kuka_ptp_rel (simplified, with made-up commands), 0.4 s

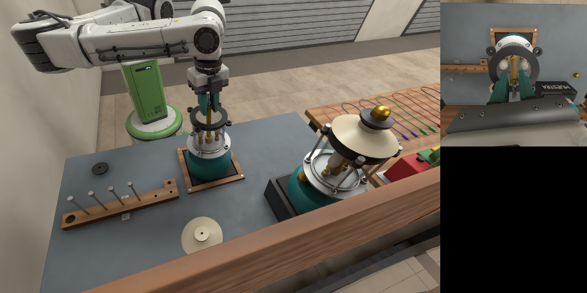R joints 60 92 -81 117 -84 97 -119, 700 -10 270, 0 1 -100, 6 100 1, 24. Torso joints 447. Base. Camera 1107 -257 637, -54 39 -75, 55 83 4

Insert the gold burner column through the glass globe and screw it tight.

PTP_REL {A1 -0.44, A2 -1.54, A3 1.05, A4 -0.27, A5 -0.64, A6 1.70, A7 -41.67}
GRIP(0.0)
